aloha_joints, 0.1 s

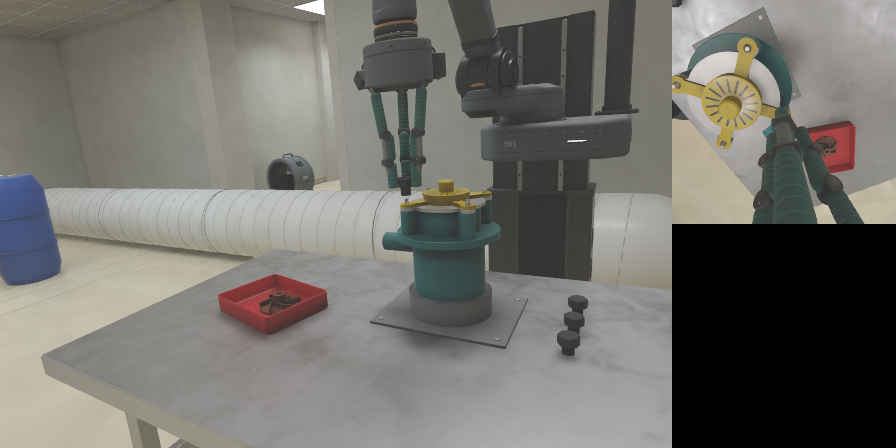R joints 23 -18 26 98 -18 66 -132, 569 -96 1002, -1 1 -100, 95 31 0, 25. Torso joints 777. Camera 1204 192 1104, -81 -54 -23, -54 84 -9
[0.407, -0.310, 0.446, 1.719, -0.308, 1.154, -2.307, 0.20, 0.777]

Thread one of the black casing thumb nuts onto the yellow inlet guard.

[0.409, -0.312, 0.456, 1.737, -0.297, 1.121, -2.295, 0.13, 0.777]
